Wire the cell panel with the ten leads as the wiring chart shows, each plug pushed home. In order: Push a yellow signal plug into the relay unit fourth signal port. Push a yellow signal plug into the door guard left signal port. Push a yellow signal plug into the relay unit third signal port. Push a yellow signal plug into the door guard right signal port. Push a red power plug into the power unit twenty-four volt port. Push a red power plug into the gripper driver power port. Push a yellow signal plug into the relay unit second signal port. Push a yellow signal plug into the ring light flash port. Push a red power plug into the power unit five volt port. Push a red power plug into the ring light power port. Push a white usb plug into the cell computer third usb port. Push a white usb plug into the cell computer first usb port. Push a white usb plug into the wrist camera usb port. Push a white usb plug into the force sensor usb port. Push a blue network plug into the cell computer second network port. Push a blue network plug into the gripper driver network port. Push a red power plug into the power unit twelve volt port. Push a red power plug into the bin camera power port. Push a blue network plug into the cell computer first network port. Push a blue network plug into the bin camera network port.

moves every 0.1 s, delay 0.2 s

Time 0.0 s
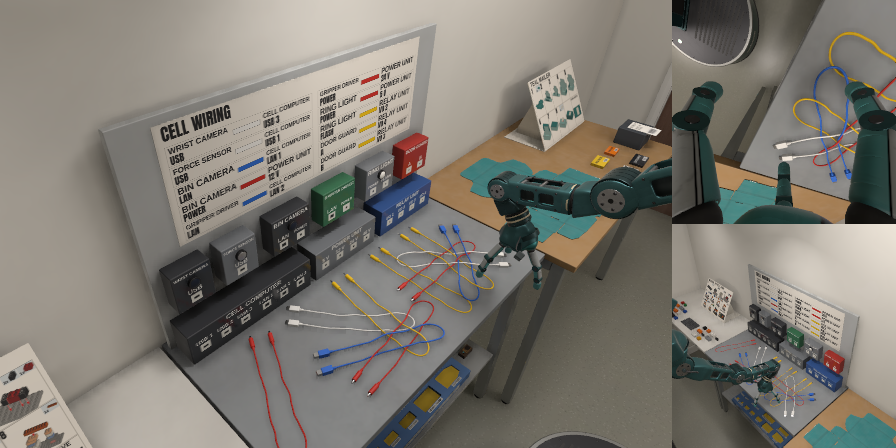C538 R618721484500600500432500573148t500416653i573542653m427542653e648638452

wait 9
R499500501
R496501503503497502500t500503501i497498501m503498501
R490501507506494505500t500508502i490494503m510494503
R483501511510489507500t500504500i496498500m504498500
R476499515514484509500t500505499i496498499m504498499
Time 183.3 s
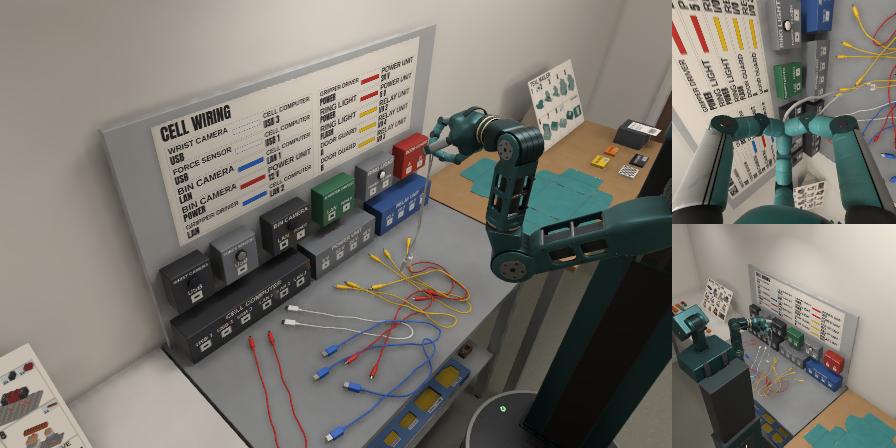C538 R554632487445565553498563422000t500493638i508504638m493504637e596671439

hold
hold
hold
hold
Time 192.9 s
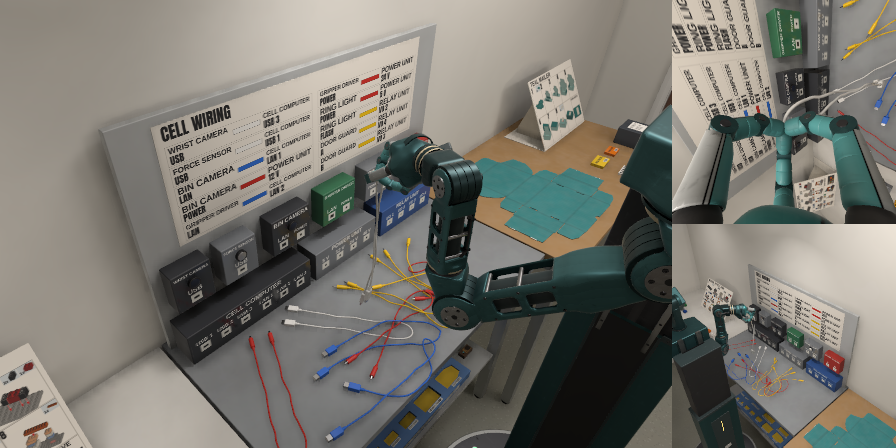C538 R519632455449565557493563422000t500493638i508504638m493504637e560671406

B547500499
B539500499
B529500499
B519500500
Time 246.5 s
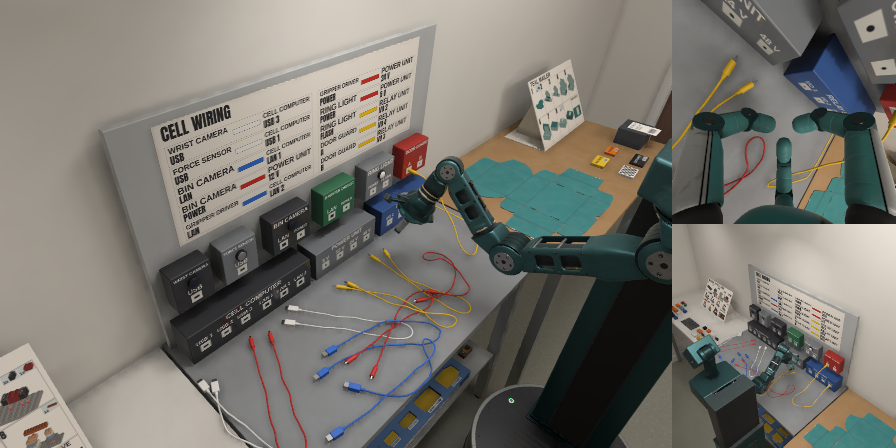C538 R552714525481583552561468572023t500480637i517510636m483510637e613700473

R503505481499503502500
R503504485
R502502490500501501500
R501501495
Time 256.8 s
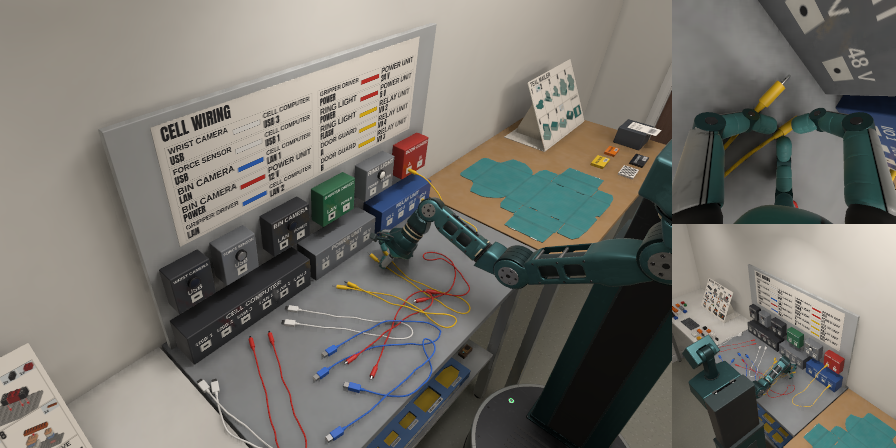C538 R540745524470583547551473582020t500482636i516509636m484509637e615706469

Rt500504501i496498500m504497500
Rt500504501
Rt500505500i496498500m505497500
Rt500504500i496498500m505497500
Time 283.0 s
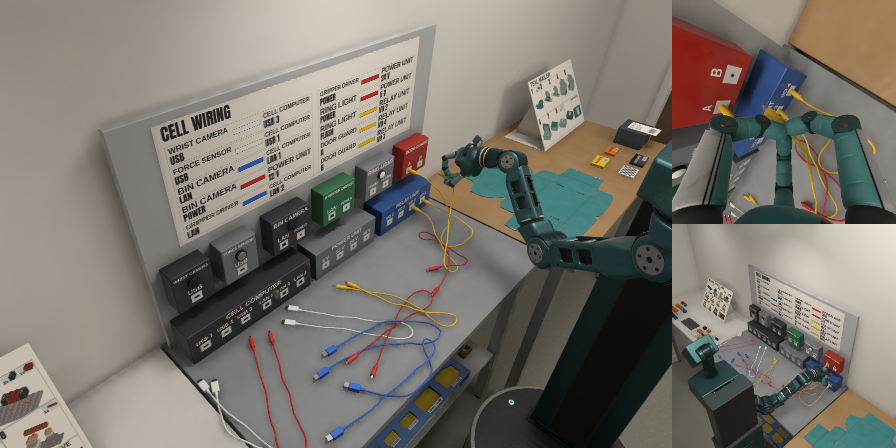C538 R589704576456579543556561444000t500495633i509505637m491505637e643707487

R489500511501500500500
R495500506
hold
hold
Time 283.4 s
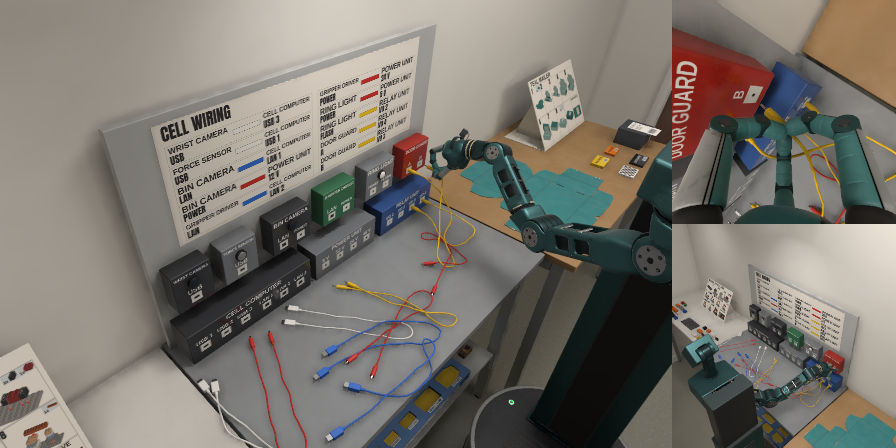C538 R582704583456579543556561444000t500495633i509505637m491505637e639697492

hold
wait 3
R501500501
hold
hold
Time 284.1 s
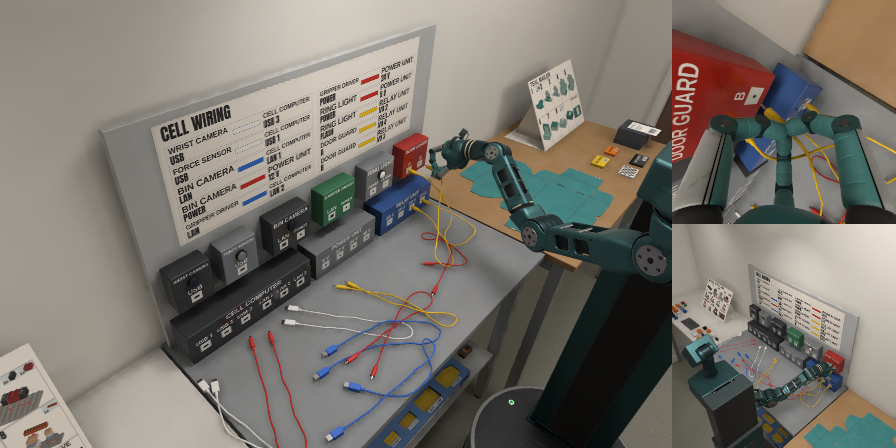C538 R582704583456579543556562445000t500495633i509505637m491505637e638697492

hold
R498500503499499499500
R495500505497498497500
R494499506497498497500
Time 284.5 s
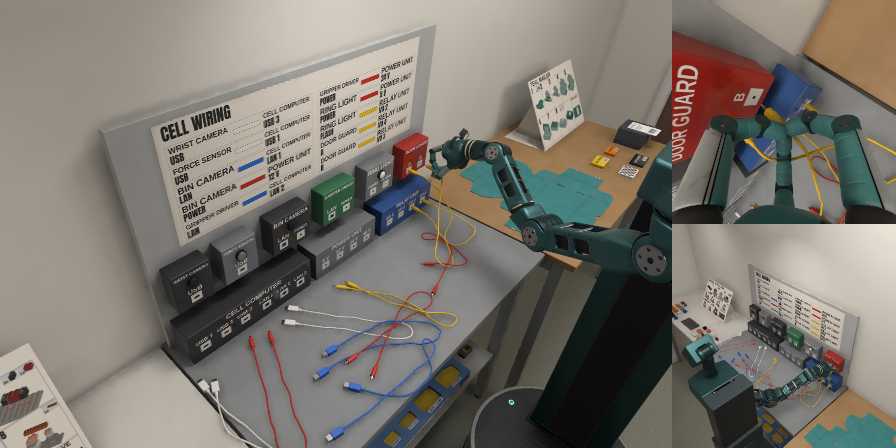C538 R582704583456579543556562445000t500495633i509505637m491505637e638697492

R494500506
R496500505
R497500503
R497499503500500500500
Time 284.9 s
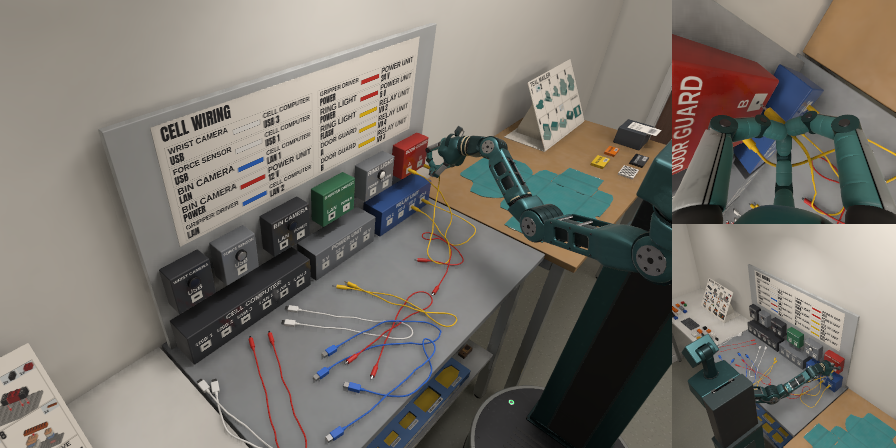C538 R580704586458582540559558444000t500495633i509505637m491505637e637690495

R496499504
R496500504501500501500
R495500504502500502500
R495500505502500502500
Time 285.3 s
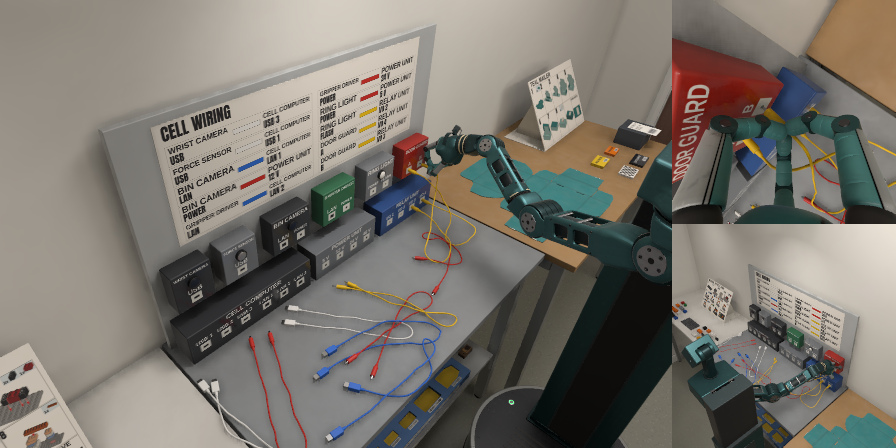C538 R578704587458582540560558444000t500495633i509505637m491505637e636687496

R495500505503500502500
R494500506503500503500
R493500506i482490484
R494501505501500501500
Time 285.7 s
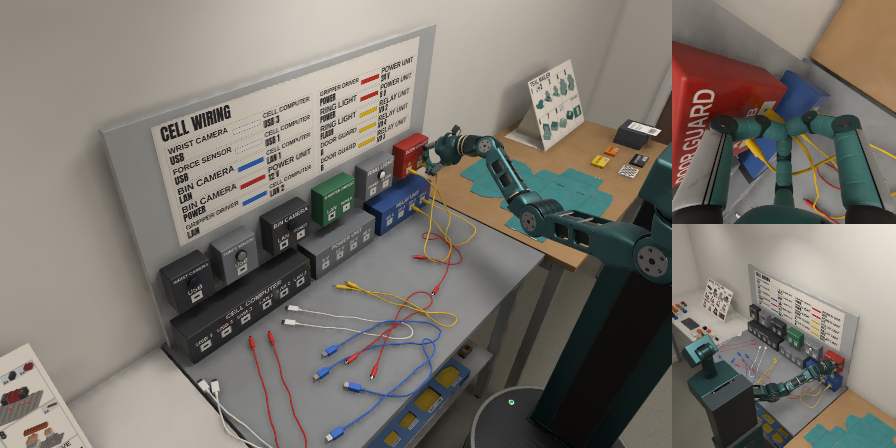C538 R577704588456580542558561446001t500495633i509505637m491505637e636688496

hold
hold
hold
R498500502t500507495i484491485m516491485
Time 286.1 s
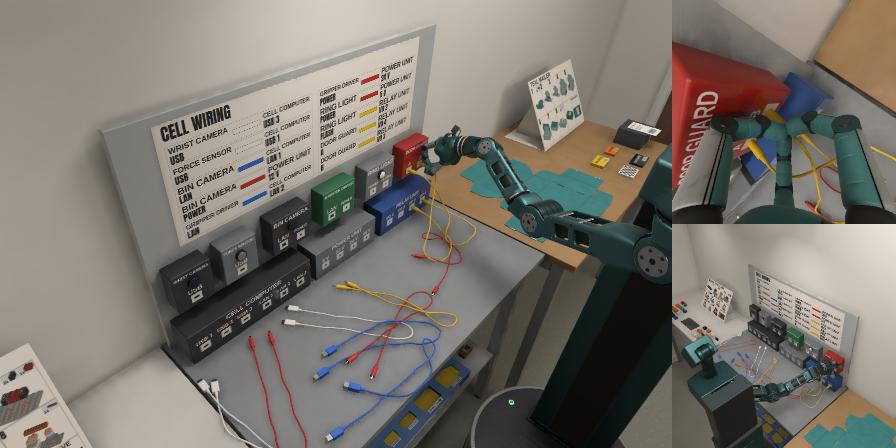C538 R577704589455578543557563447001t500495633i509505637m491505637e636688496

R500500499t500502499i490494492m510494492
R502500498t500491502i502501497m498501497
R503500498t500485503i508505499m492505499
R505496496i510506499m490506499
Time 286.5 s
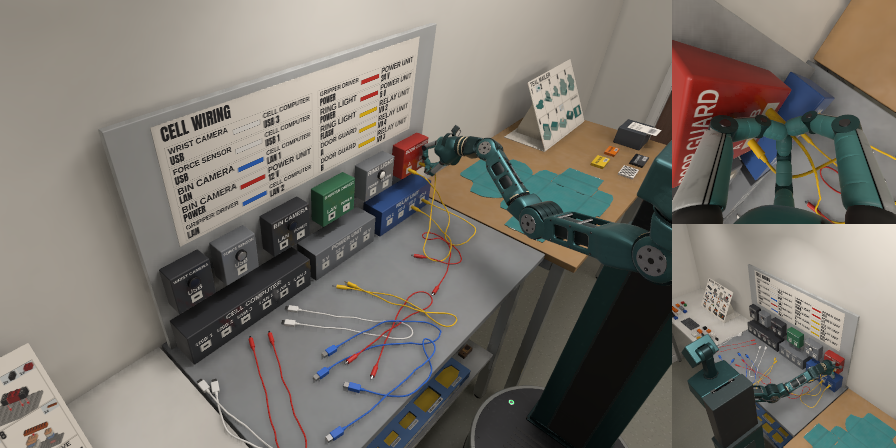C538 R576704588454578543557563447001t500495634i509505637m491505637e636689496

R507492493i508504501
R509490491i503502501m497502501
R512489488
R519487481i499500500m501499500
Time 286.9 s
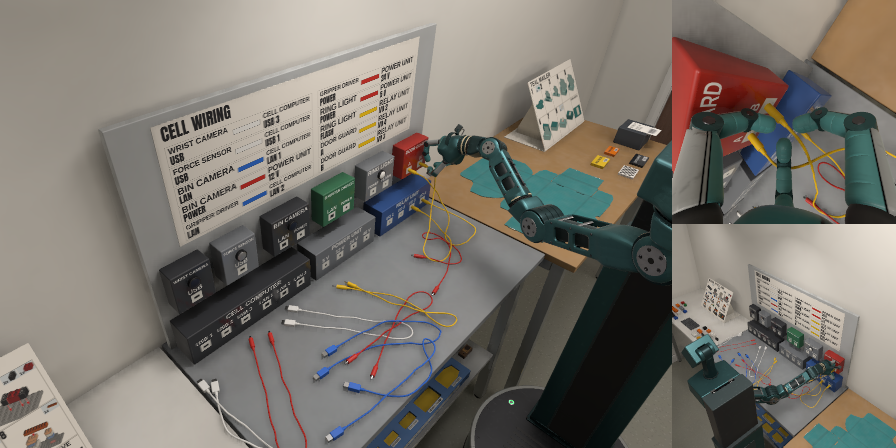C538 R579701586454578543557563447024t500480636i518510636m482510636e637691495

R526488474
R530493469
R531498468
R528502471
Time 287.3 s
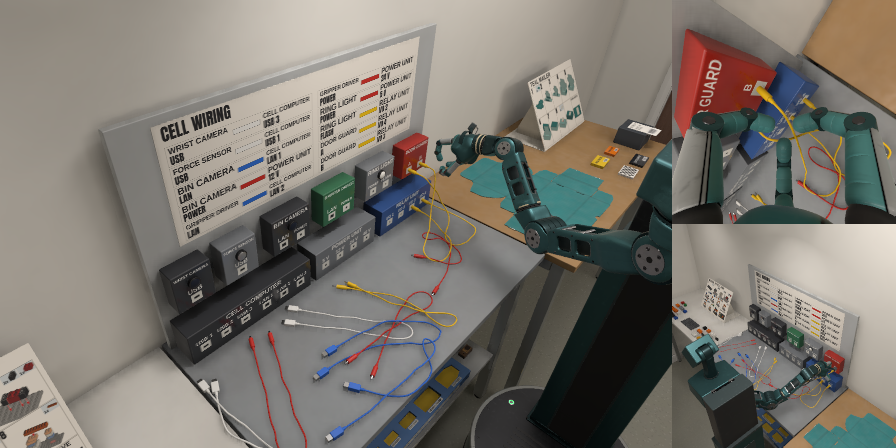C538 R588696577454577544557563447023t500480636i517510636m483510636e641698492

R524503475
R517502483
R510501490
R504501495
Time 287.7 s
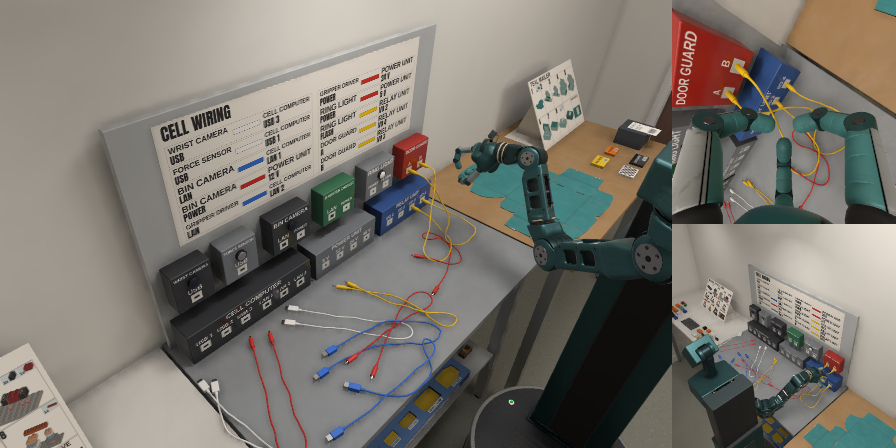C538 R600697566454577544557563447023t500480636i517510636m483510636e648709486

R501501498
R500500500
hold
R500499500
R500495500e500495500
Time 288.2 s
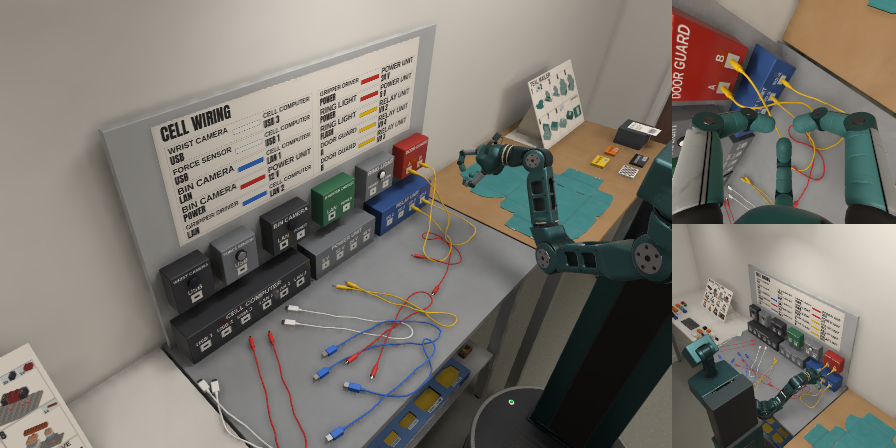C538 R602697564454578543557563447023t500480636i517510636m483510636e649711485

R500487500e500487500
R500479500e500480500
R500477500e500478500
R500478500e500479500
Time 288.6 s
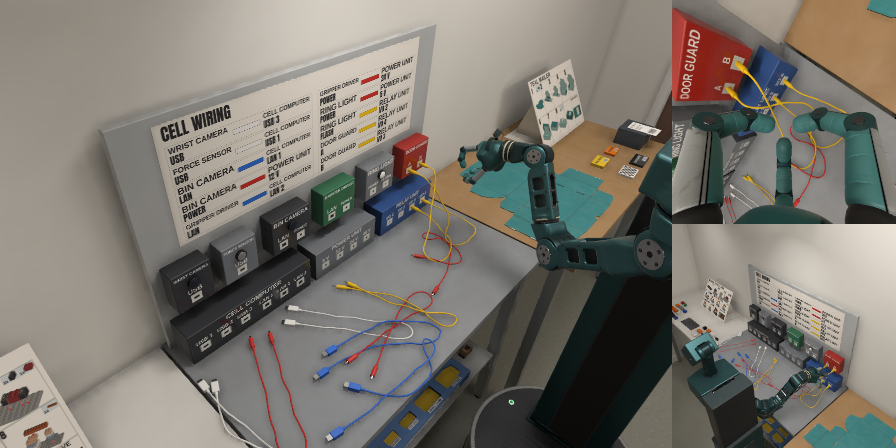C538 R602693564454578543557563447023t500480636i517510636m483510636e649708486

R500483500e500482498
R500491500
hold
hold
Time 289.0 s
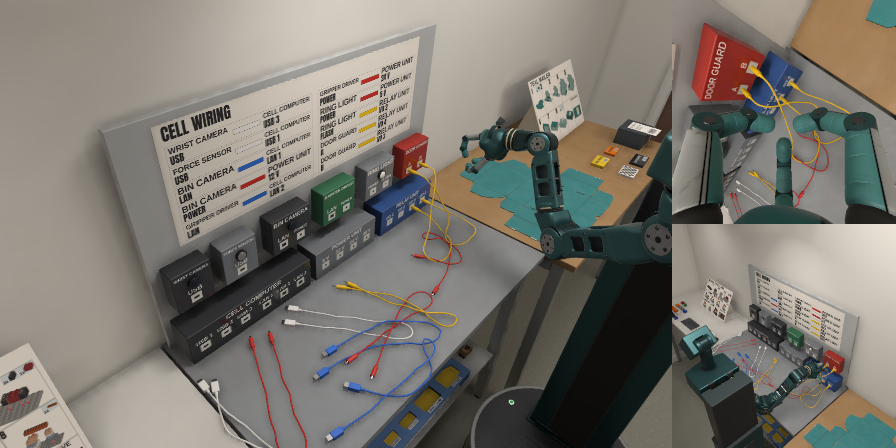C538 R602684564454578543557563447023t500480636i517510636m483510636e649699486

hold
hold
R503500492499500499500t500498500i502501500m498501500
R506500482498500496500t500497500i503502500m497502500
R510501469495499492500t500492500i507504500m493504500
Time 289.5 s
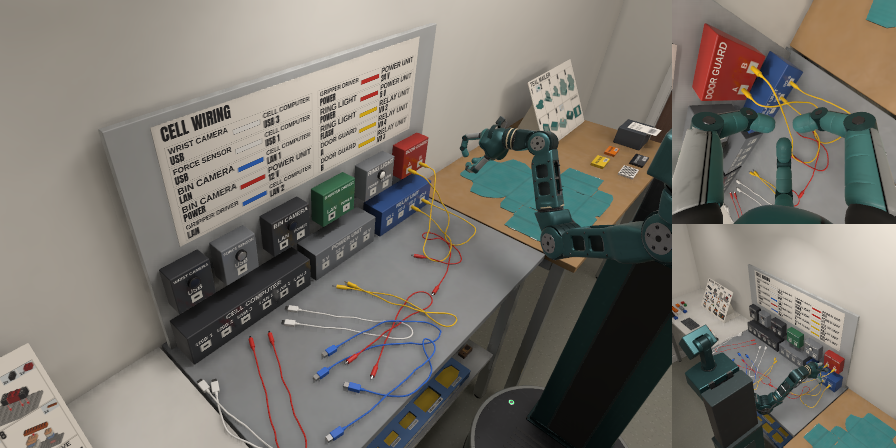C538 R602684564454578543557563447023t500480636i517510636m483510636e649698486

R510504458492497489500t500498500i502501500m498501500
R504513451489496484500t500494500i505503500m495503500
R496524449486495480500t500499500i501501500m498501500
R484535455484494478500t500493501i506504501m494504501
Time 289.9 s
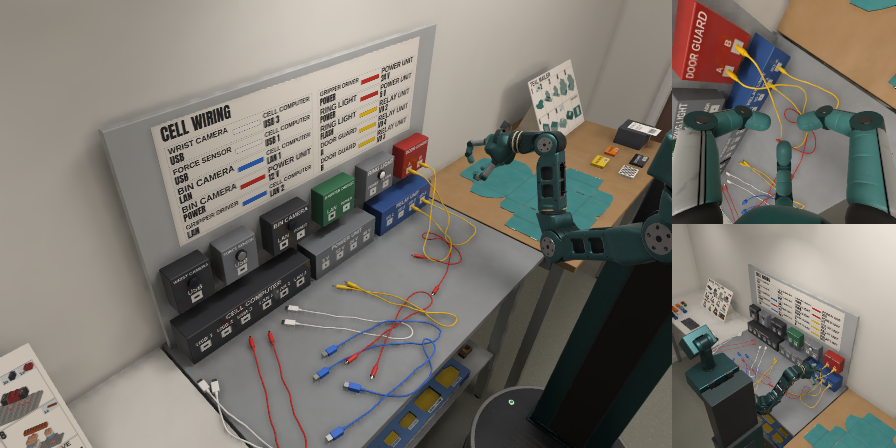C538 R606685552462585537564553444034t500474636i522513636m478513636e649700484

R474542464483494477500t500499500i501501500m499501500
R468545470482494477500t500495502i506503503m495503503
R465544474482494479500t500493507i509505510m491505510
R460537483484495483500t500487515i513507515m490506514
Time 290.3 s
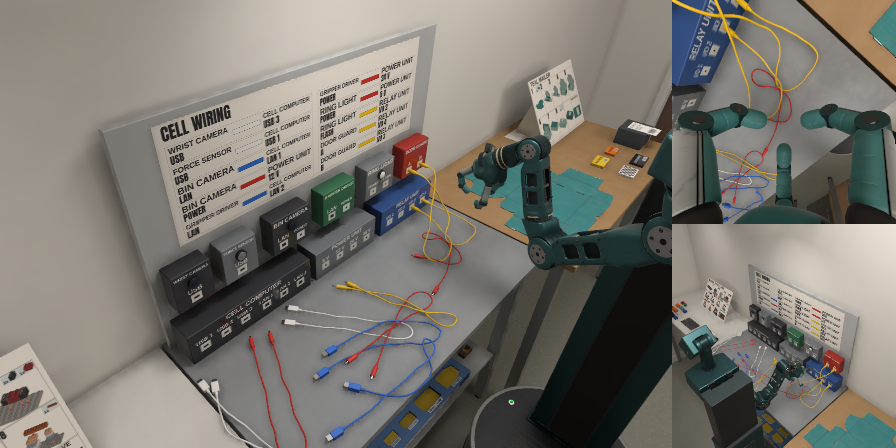C538 R601700532489598516580518443043t500470637i526515637m474515637e638701479

R455529492487496486500t500484512i512507510m489506510
R461530497490497490500t500483507i515508506m485509506
R472535500494498494500t500481502i516509502m483510503
R484531502498499497500t500480500i517510501m482511501
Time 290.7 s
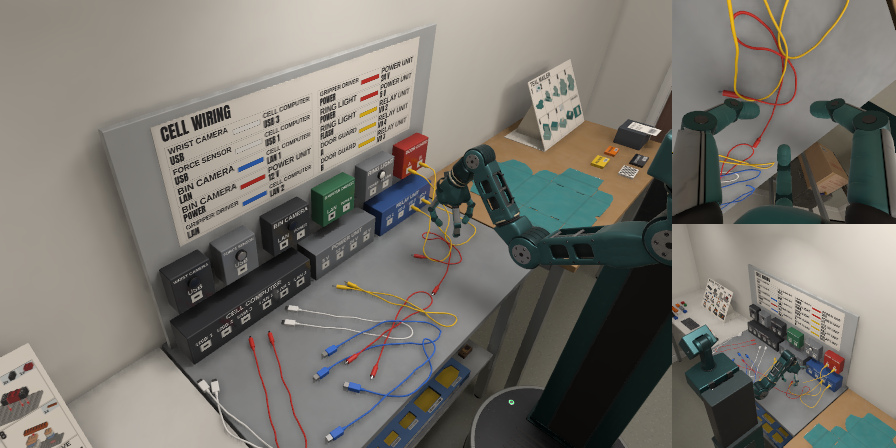C538 R585717523517598492584481449070t500457650i539522650m463521650e623694476

R494521502500499500500t500486500m488507500
R499511501
hold
hold
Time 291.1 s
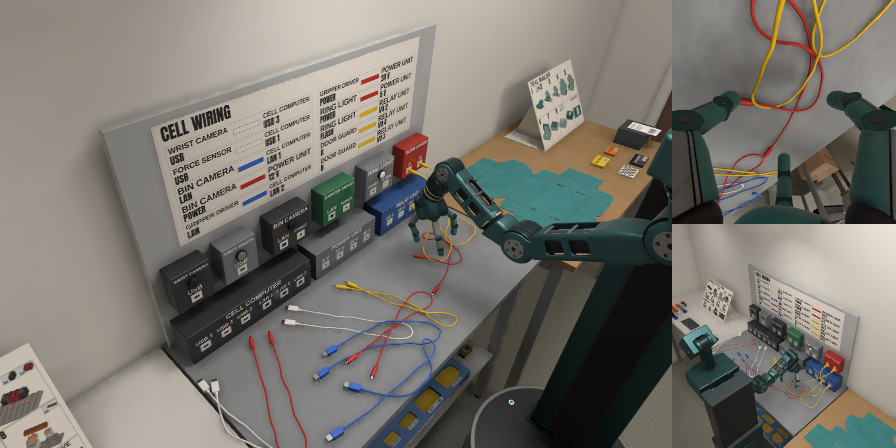C538 R577729522525596486583471453115t500434652i557533652m444533652e619691475

R500500500
hold
hold
R500506500
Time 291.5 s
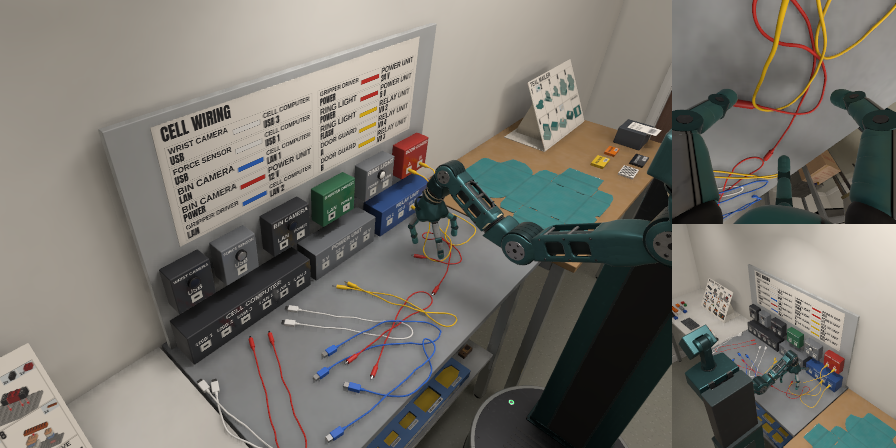C538 R577730522524596487584472453119t500432653i559534652m441534652e619692475

R500512500
R499516500
R499516501
R500512501
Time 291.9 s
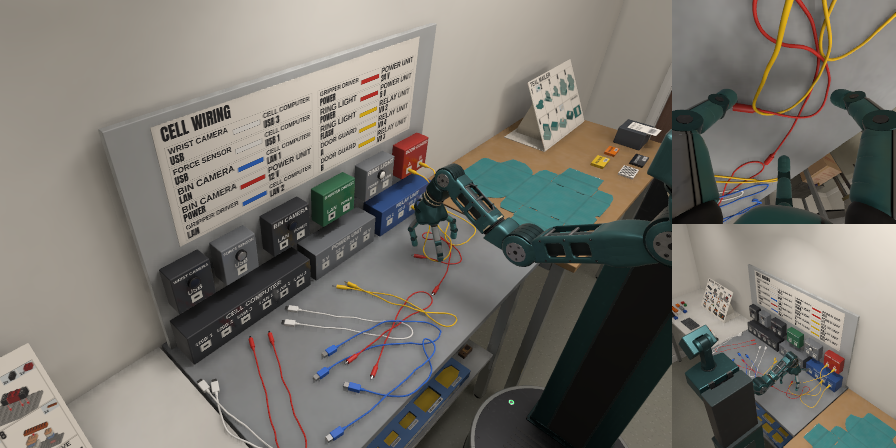C538 R577734522524596487584472453119t500432653i559534652m441534652e620693475

R501508500
R506505498
R511502496
R515502496
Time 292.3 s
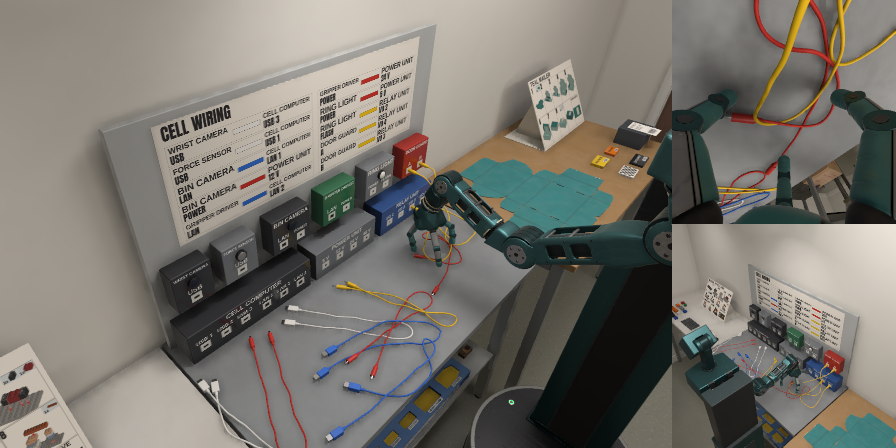C538 R577739523524596487584473453119t500432653i559534652m441534652e620694474

R516502496
R516502496
R516502495t500502500
R516502495
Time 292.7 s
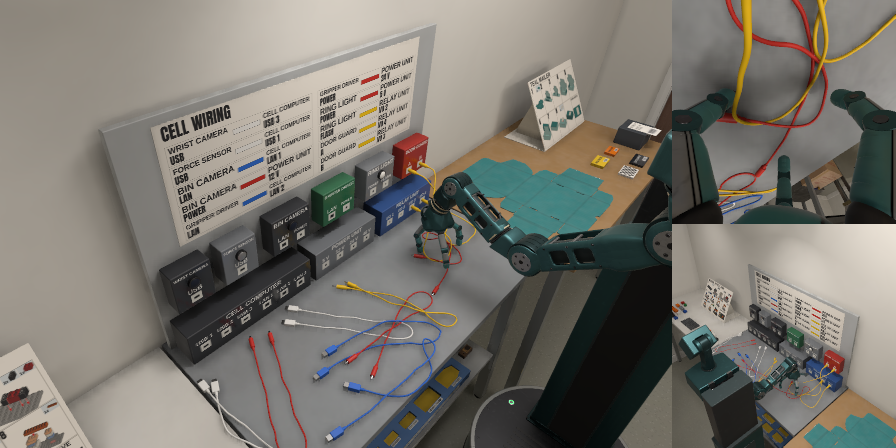C538 R583739521523597488584474453120t500431652i559534652m441534652e624698472

R516502495
R517501495
R517501495
R515502495
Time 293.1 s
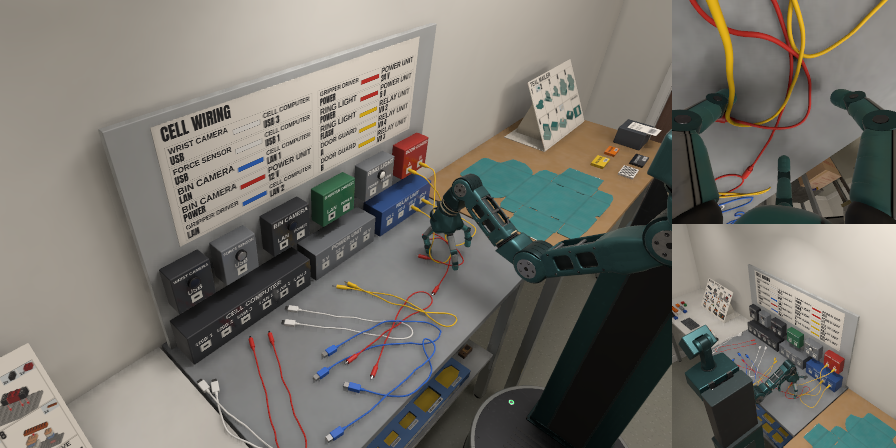C538 R589739520523597488584474453119t500431652i559534652m441534652e628703470

R511501496t500502501
R502500499
R493498502
R488493504
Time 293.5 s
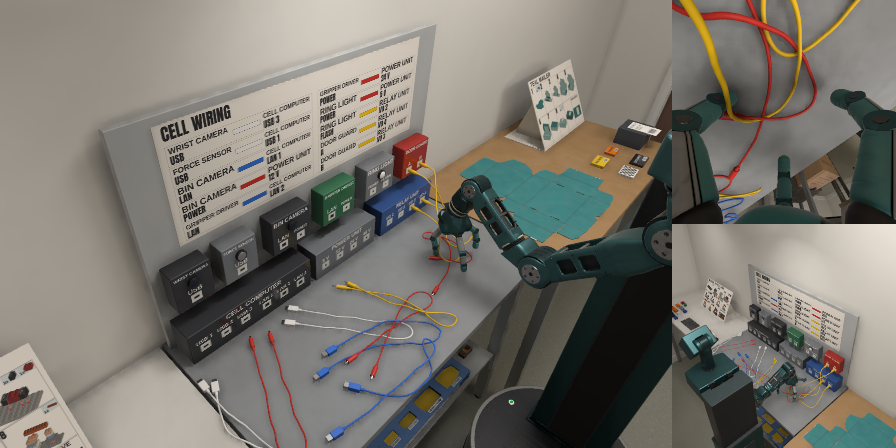C538 R594739518523597487584474453119t500432652i559534652m441534652e631706469

R488486504t500499500
R492476502
R496469501t500498499
R498473500
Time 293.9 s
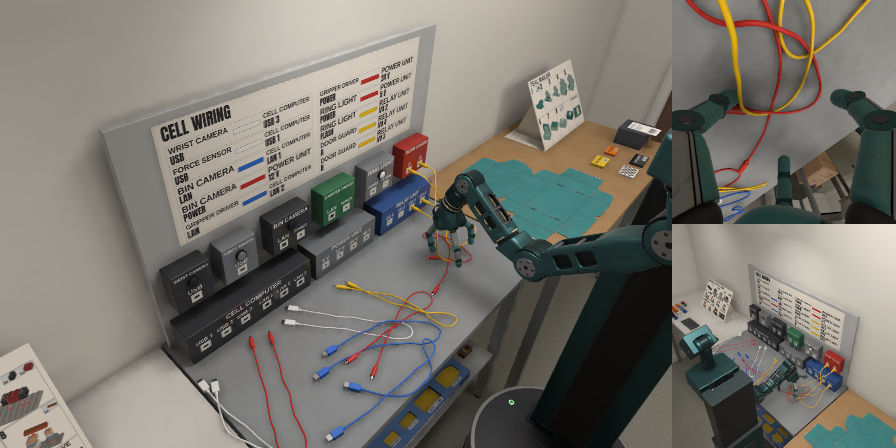C538 R590735519524596487584472453118t500433653i559534652m441534652e628702471

R499482500
R499491500
hold
hold
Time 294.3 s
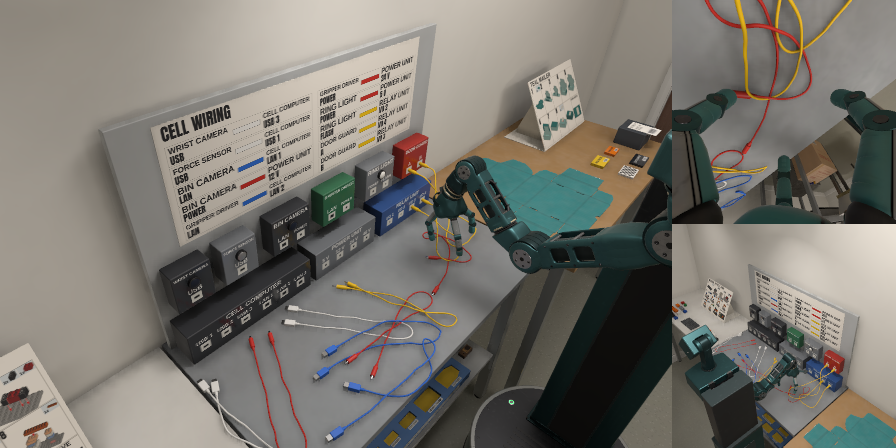C538 R589724520524596487584473453119t500431652i559534652m441534652e625698474

hold
Rt500507500i495497500m506497500
Rt500513500i490494500m510494500
Ri489494500m511494500
Rt500508500i489494500m511494500
Ri489494500m511494500
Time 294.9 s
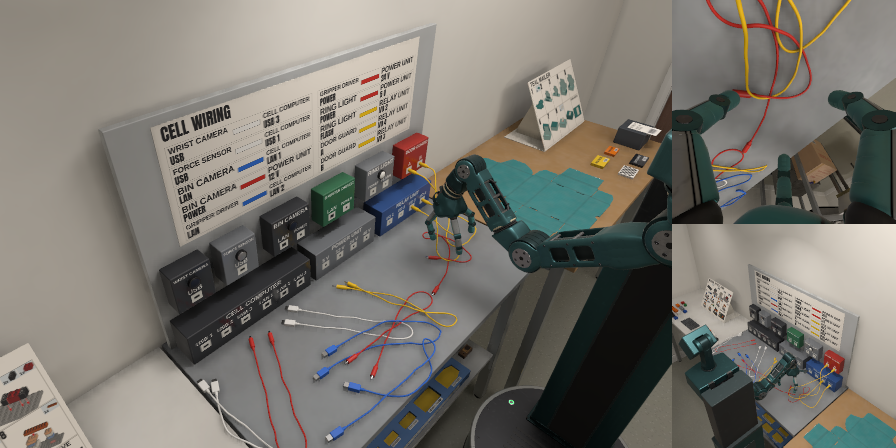C538 R589724520524596487584473453108t500438652i554531652m446531652e625697474

Rt500504500i489494498m511494498
Rt500505500i490494493m511494493
Rt500508500i490494489m510494488
Rt500512495i489494487m511494487
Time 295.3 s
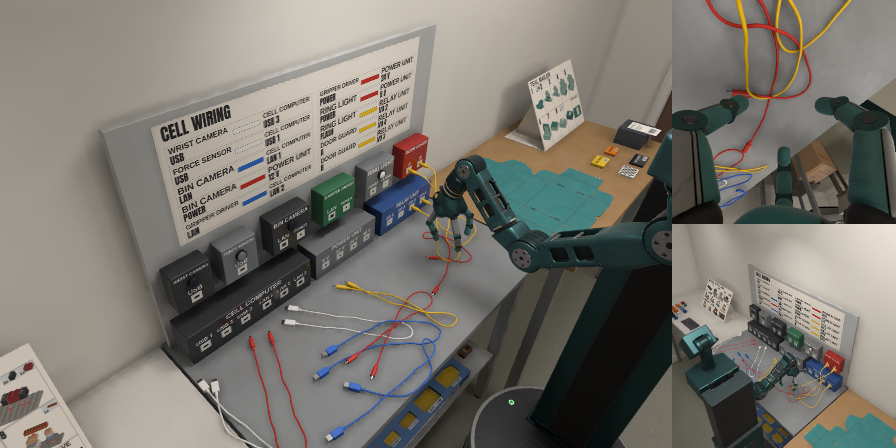C538 R589724520524596487584473453082t500446652i541524652m459523652e625697474

Rt500512492i490494491m510494491
Rt500511489i491495495m509495496
Rt500512489i498499499m502499499
Rt500510492i496498499m503498499
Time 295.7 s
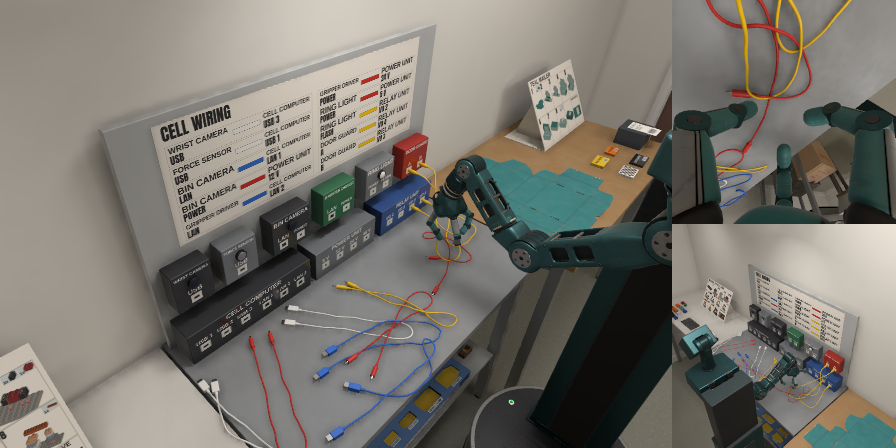C538 R589724520524596487584473453052t500459648i527516638m473515638e625697474

Rt500508496
Rt500505499
Rt500495503i497498498m503498498
Rt500499500i492495495m509495495
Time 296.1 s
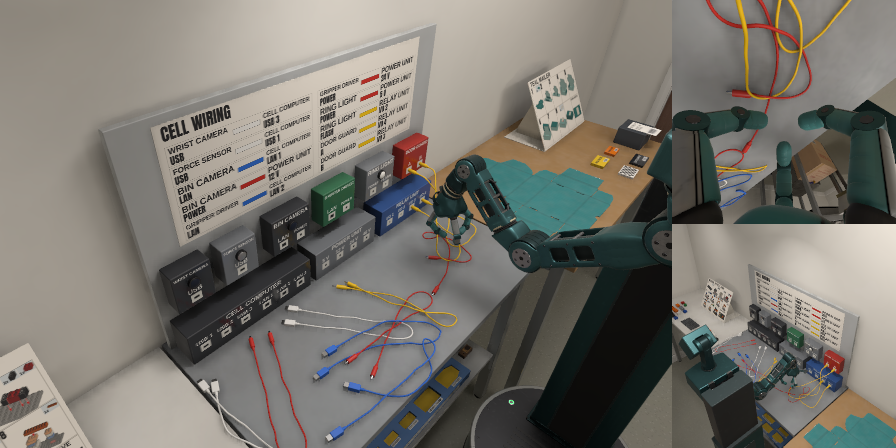C538 R589724520524596487584473453036t500472637i522513637m478513636e625697474

Rt500503499i500500501m500500501
Ri502501502
hold
R498500500500498501500m498501501
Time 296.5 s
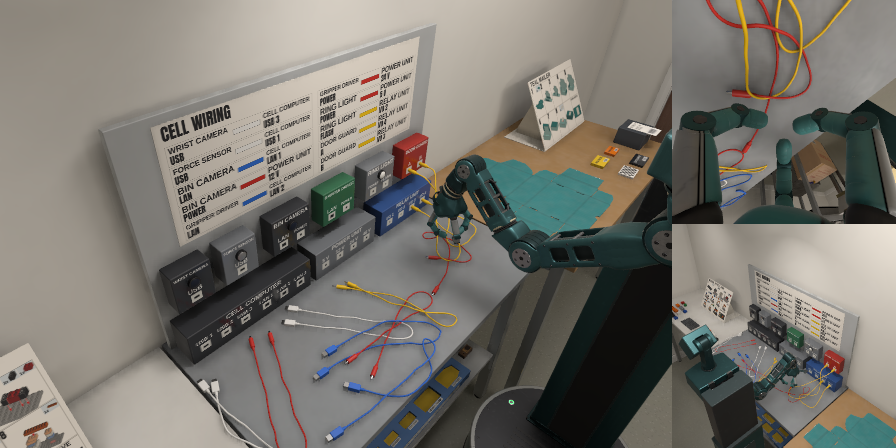C538 R589724520524596487584473453027t500472637i517510634m483510634e625697474

R495501500500494503500
R492502500499488505500
R490502500499481507500
R488502501500474510500
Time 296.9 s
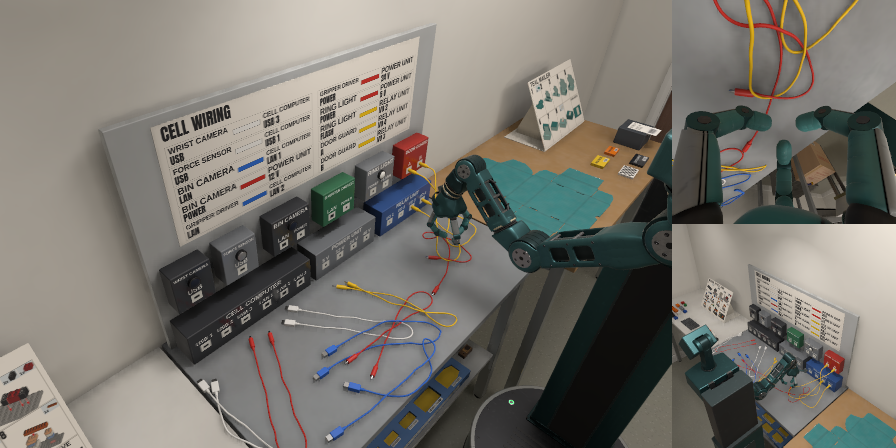C538 R588724520523597488586474456031t500476636i520512636m479512637e625697474

R487503501500469512500
R486504500501466512500
R486505500502465511500
R486511500503471509500
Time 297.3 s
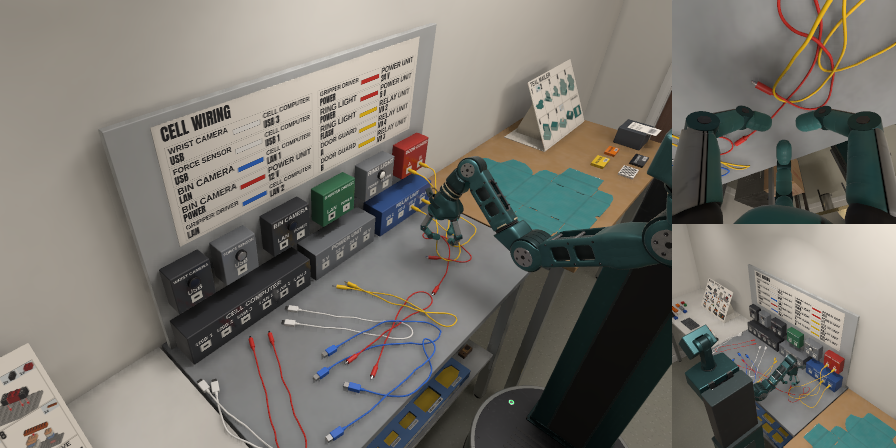C538 R582726520513599493599487492031t500476636i520512636m479512637e627698475

R486519501502480506500
R490522501501489503500
R495517501
R499511500
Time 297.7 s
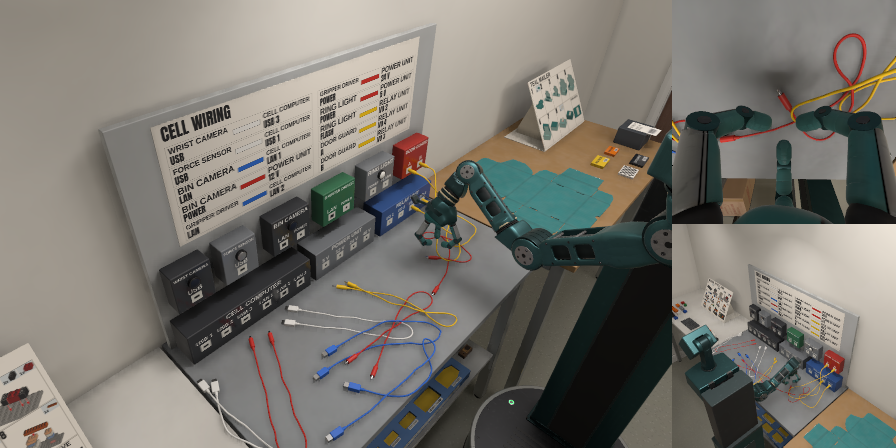C538 R576731520501600500594499534031t500476636i520512636m479512637e627697476

hold
hold
hold
R500507499
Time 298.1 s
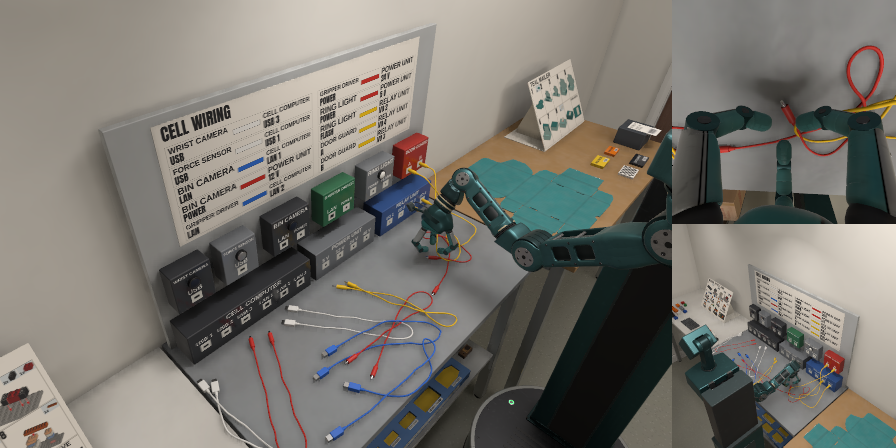C538 R574736520500600500593500537031t500476636i520512636m479512637e627698475

R500513499
R500517499
R500518500
R500517500
